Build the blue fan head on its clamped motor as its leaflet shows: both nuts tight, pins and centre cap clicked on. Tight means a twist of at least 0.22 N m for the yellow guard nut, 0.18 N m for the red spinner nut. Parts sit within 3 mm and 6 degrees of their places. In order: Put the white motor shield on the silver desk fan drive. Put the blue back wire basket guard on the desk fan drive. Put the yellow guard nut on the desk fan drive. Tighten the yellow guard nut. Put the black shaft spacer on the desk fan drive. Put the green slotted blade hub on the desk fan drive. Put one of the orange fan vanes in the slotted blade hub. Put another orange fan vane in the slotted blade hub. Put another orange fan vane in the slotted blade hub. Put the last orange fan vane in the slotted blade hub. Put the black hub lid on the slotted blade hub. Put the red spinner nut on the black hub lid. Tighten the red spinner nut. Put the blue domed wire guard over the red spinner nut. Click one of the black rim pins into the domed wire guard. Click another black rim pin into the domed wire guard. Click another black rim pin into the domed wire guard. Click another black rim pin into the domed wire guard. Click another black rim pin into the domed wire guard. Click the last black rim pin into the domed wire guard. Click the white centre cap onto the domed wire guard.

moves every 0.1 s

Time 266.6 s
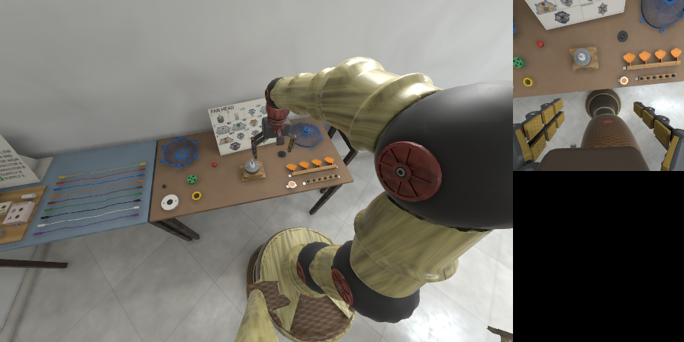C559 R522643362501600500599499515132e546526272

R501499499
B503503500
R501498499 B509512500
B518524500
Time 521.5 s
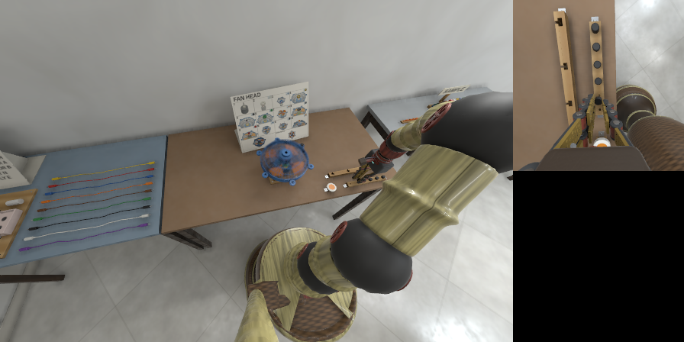C559 R630679353500600500519500402015e579542293

R472456513500510500500
R458455519500514500500
R448458524500518501500
R443463527500520501500
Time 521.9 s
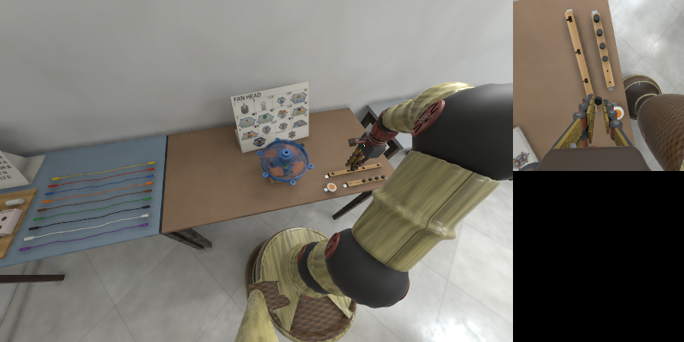C559 R613662361501600500498500400015e569535287

R441468528500522502500
R440471529500524502500
R439474529500525502500
R438476530500525501500
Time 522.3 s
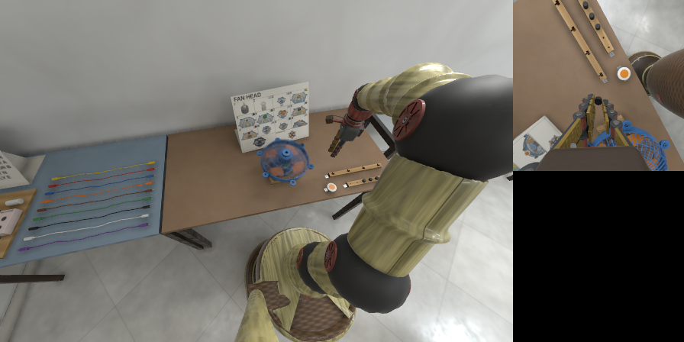C559 R590652373501600500466500406015e560532286

R437479530500524501500
R437481530501524502500
R436484530501524502500
R436486531501523502500
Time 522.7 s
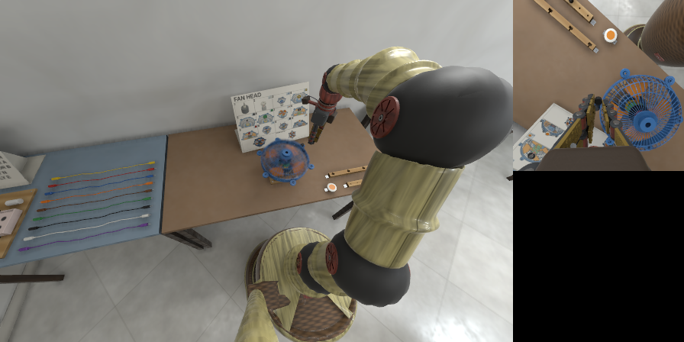C559 R565644385501600500438501422015e554532289

R435490531500520501500
R436495531500518501500
R440501529500514501500
R447508525500510502500
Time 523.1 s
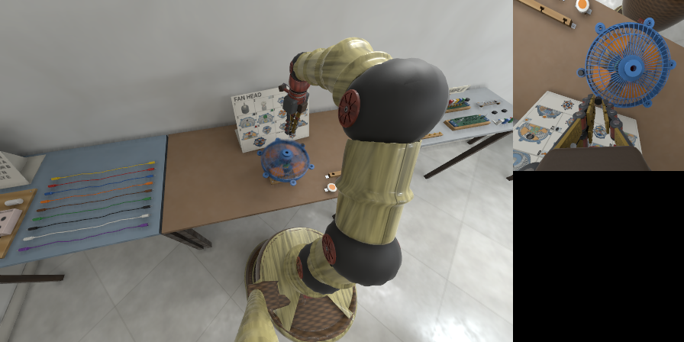C559 R541643397501600499422501438015e548535298

R461515518
R475518511
R488518505
R496515501
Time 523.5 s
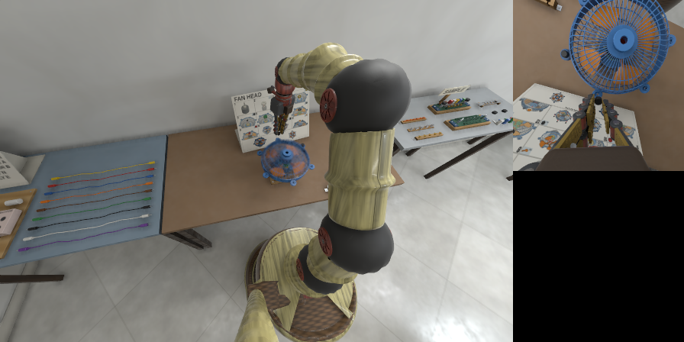C559 R532650401500600499420500440015e544539305

R500511500
R502507500
hold
R501500499
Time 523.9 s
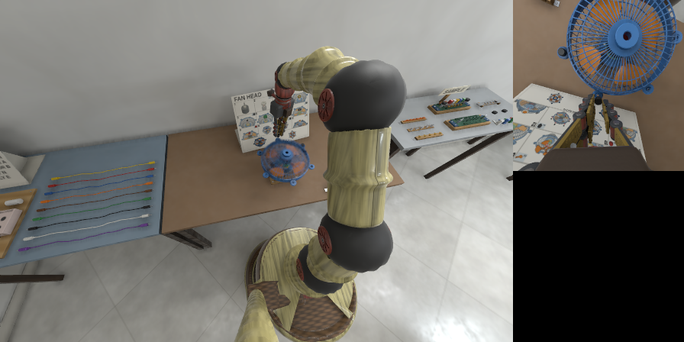C559 R532653402500600499420499440015e544540307

hold
hold
hold
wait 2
R503498499
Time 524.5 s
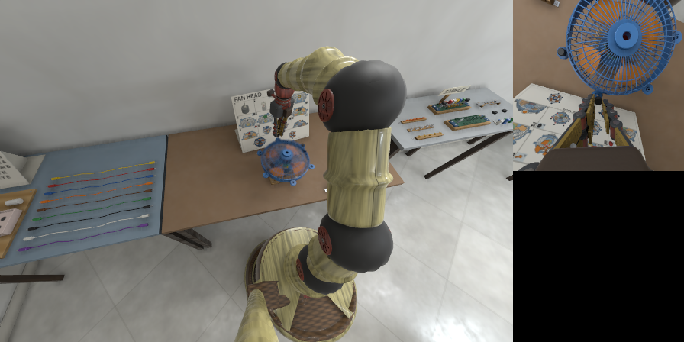C559 R532653401500600499420500440015e544540307

hold
hold
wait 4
R501499499
R502501499
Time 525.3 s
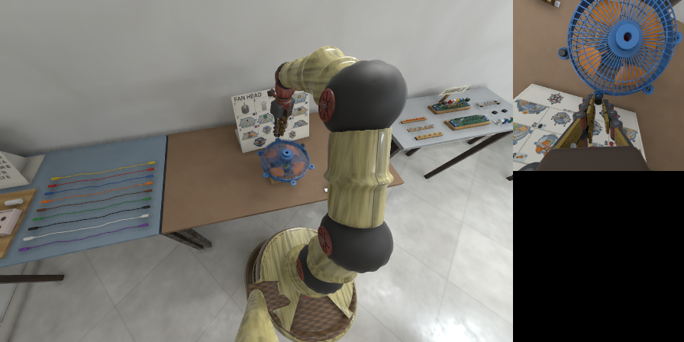C559 R532653401500600499420500440015e544540307

R502502499
R501503499
R501503499
R501504499
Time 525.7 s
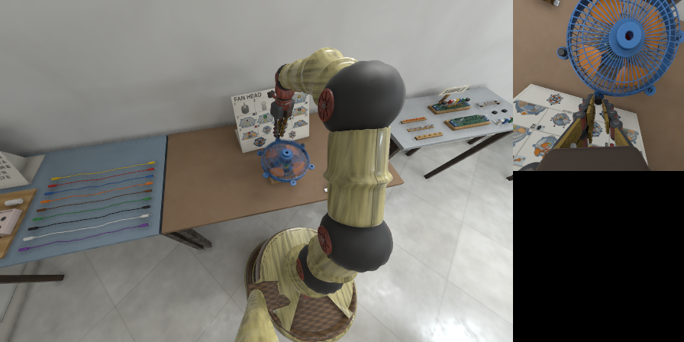C559 R532655401500600499420500440015e544540307

R501504499
R501504499
R501504499
R501504499
